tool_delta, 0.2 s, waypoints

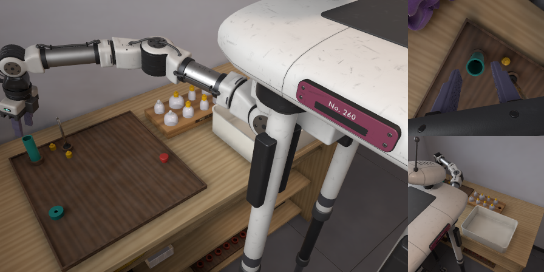R -526 620 772, -22 97 3, 14 1 99, 42. Base. Camera 1528, 1 64 77, 100 -1 0

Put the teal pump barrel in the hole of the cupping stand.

R502498517500502499500 B500500500
